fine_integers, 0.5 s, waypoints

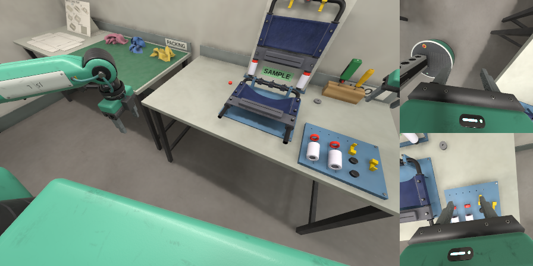R 727 -510 1058, 33 -9 -94, -25 -97 0, 64. L 430 368 1012, 0 0 -100, 100 -1 0, 72. Base. Head 15 51. Camera 128 20 1416, 61 16 -78, 26 -97 0
72672,-51022,105843,30245,-3879,5272,6378,43022,36813,101244,-22284,-22083,-35,7204,0,0,0,2623,8851

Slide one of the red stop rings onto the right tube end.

72618,-51003,93887,30244,-3877,5272,6378,42999,36786,89362,-22301,-22093,-41,7204,2,0,0,2623,8851
